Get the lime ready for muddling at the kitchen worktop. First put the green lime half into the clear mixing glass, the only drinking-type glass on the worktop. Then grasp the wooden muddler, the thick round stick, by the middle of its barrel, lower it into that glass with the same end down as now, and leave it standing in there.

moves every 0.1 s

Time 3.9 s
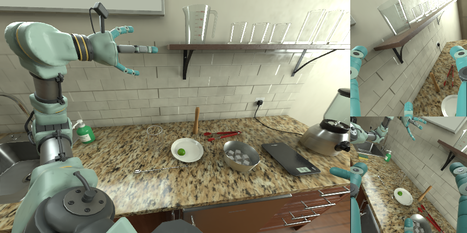C530 R579538282424507564564499577142t500418647i571541647m429541647e626599219 L470503370569507572573492432142t500582647i571459647m429459647e397560332

R500499498 L500499498t500499500i499501500m501501500
L502505499499501501500t500491500i492505500m508505500
L506515500498502504500t500488500i490506500m510506500
L512530501497503508500t500489500i490505500m510505500
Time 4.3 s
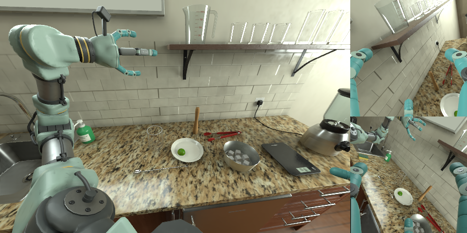C530 R579538282424507564564500577142t500418647i571541647m429541647e626599220 L471506370570510571572493431128t500572647i562464647m438464647e398561333

L517544503495505512500t500492500i490505500m509505500
L520552503493507515500t500494500i490505500m510505500
L521555504492508518500t500495500i490506500m510506500
L520553503492509519500t500495500i491506500m509506500
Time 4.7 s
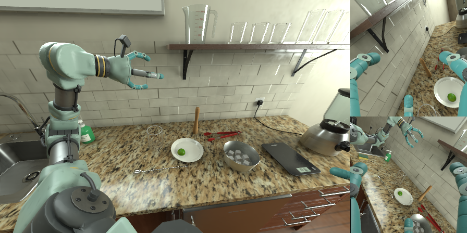C530 R579538282424507564564500577142t500418647i571541647m429541647e626599219 L478524372572528564567500426105t500564647i551470647m449470647e401568334

L519550503491509520500t500493500i490506500m510506500
L518547503491509520500t500492500i490506500m510506500
L518545503491508520500t500492500i490506500m510506500e492478495
L516541503492508518500t500492500i490506500m510506500e486469491
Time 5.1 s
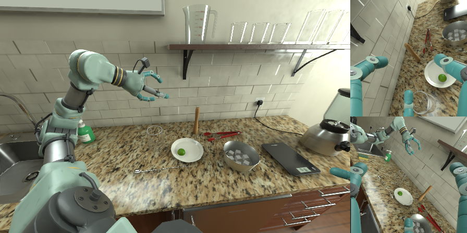C530 R579538282424507564564500577142t500418647i571541647m429541647e626599219 L485542373568551553558506419081t500555647i539477647m460477647e399565333

L513536503493507516500t500491500i496503500m504502500e477446476
L510532502494507514500t500491500i495503500m505502500e477429469
L511532501493507515500t500489500m503502500e488423474
L513535501492507516500t500496499i493504498m507504498e506429488
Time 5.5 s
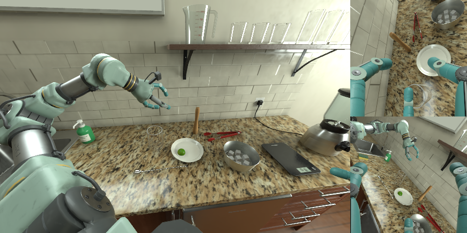C530 R579538282424507564564499577142t500418647i571541647m429541647e626599219 L488554374561566543550509414065t500543647i534481647m466480647e392545325

L517539502492508518500t500499500i499500500m501501500
L518541504492509519500t500496499i496502499m504502499
L518542504492509519500t500486497i487507496m513507496
L517543504491509519500t500496500i501499500m499499500
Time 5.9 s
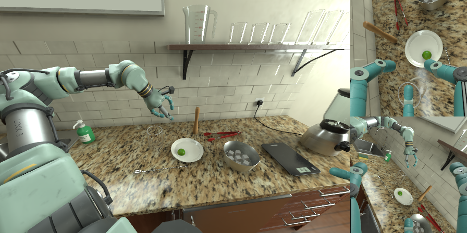C530 R579538282424507564564500577142t500418647i571541647m429541647e625599219 L494570375548583530539511408047t500535645i525485644m474485644e400524326

L517544503491509519500
L517545503491509519500
L518547502491509519500i504498501
L518548503492509518500
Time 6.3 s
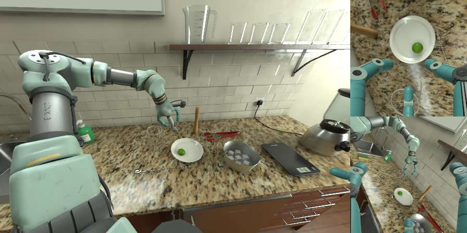C530 R579538282424507564564500577142t500418647i571541647m429541647e625599219 L499586377529594516526508404060t500538647i532481646m467481646e418514334

L519552503492509518500
L519555504492509518500
L519559503492508518500
L518560503493507517500
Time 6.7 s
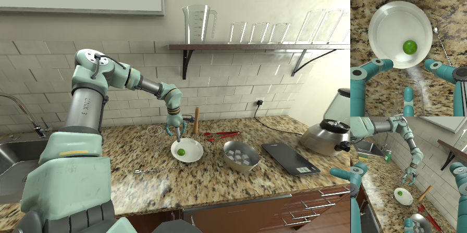C531 R579538282424507564564500577142t500418647i571541647m429541647e625599219 L505606378509600504515503401060t500538647i533481647m467481646e441514344

L516557502495505512500
L512551502497503507500
L508541501e523529514
L503531500
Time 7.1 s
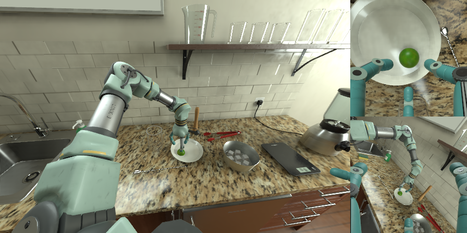C531 R579538282424507564564500577142t500418647i571541647m429541647e625599219 L509623378500600500511500401060t500538647i533481647m467481646e457523351

L501519500
hold
L500501499
hold
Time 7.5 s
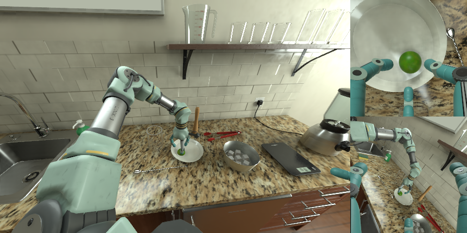C531 R579538282424507564564500577142t500418647i571541647m429541647e625599219 L509627379500600500511500401060t500538647i533481647m467481646e458526352

hold
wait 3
L499497498
hold
hold
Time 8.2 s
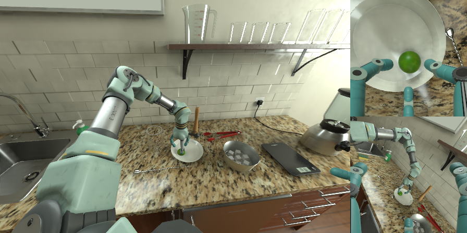C531 R579538282424507564564500577142t500418647i571541647m429541647e625599219 L509627378500600500512500401060t500538647i533481647m467481646e458526352

hold
Lt500499500i499500500m501501500
L500500498t500497499i496502499m503502499
L500502498t500499500i499500500m500501500
L500505497500501500500
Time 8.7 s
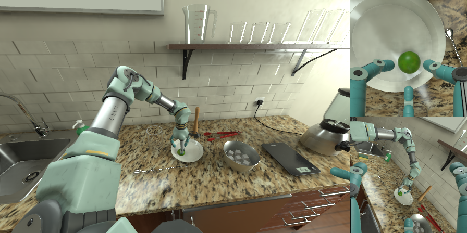C531 R579538282424507564564500577142t500418647i571541647m429541647e625599219 L509627378500600500512500401056t500537646i531482646m468482646e458526352

L501506497
L501506497i501500500
L501506498
L500505498
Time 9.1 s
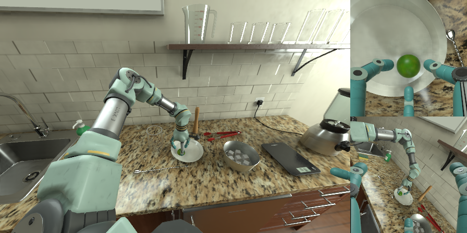C531 R579538282424507564564500577142t500418647i571541647m429541647e625599219 L510630378500600500511500401058t500537646i532482646m468482646e459527353

L500505499
L499505499
L499506499
L499506498
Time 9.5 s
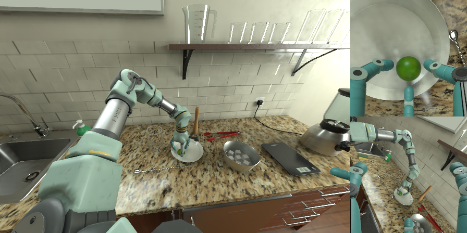C531 R579538282424507564564500577142t500418647i571541647m429541647e625599219 L510632378500600500511500401058t500537646i532482646m468482646e459529353

L500506498
L500506499
L500506499
L499505499
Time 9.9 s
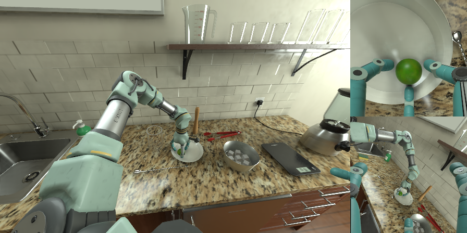C530 R579538282424507564564500577142t500418647i571541647m429541647e625599219 L510634378500600500511500401058t500537646i531482646m467482646e460530354

L499498498m501499501
L499498499i501499501
hold
hold
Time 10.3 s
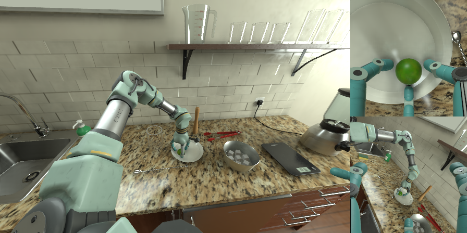C531 R579538282424507564564500577142t500418647i571541647m429541647e625599219 L510634378500600500511500401058t500537646i532481647m468482647e460530354

Lm500499500
hold
L499500499t500495500i495503500m505502500
L499501499
L499502499t500495500m504503500
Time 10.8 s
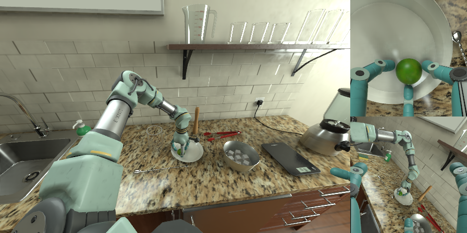C530 R579538282424507564564500577142t500418647i571541647m429541647e625599219 L510634378500600500511500401050t500533646i529483647m471483647e460530354

Lt500495500i495503500m504503500
Lt500495500i495503500m504503500
Lt500495500
Lt500501500i499500500m504502500
L498502498t500501500m502501500
Lt500494498i493505497m506503498
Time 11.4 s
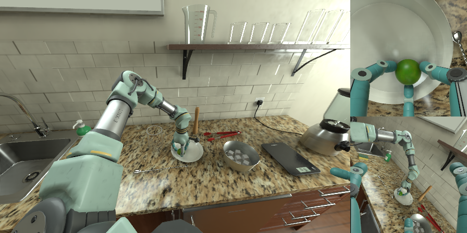C530 R579538282424507564564500577142t500418647i571541647m429541647e625599219 L510634378500600500511500401044t500530647i527484647m475485647e460530354

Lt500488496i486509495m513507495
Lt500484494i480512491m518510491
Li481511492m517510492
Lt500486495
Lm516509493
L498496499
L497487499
